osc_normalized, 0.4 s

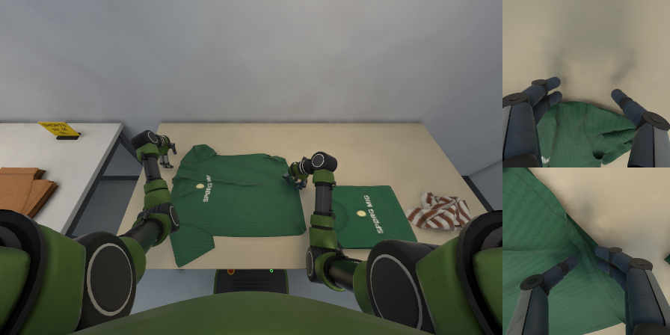R 502 -206 833, 0 0 -100, -39 -92 0, 25, tips 0 -20 145, 12 21 147, -12 24 148. L 646 426 835, 0 0 -100, 100 -9 0, 74, tips 0 46 145, 12 -45 147, -12 -44 147. Base. Head 0 57. Camera 104 1 1606, 54 0 -84, 0 -100 0

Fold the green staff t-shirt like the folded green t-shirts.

[0.042, -0.132, 0.114, -0.004, -0.001, -0.274, 0.46, 0.000, -0.017, -0.001, 0.000, 0.023, -0.001, 0.000, 0.017, -0.002, -0.128, -0.158, 0.110, 0.000, -0.001, -0.044, -0.07, 0.000, -0.014, 0.000, 0.000, 0.021, 0.000, 0.000, 0.004, 0.000, 0.000, 0.000, 0.000, 0.000, 0.000]
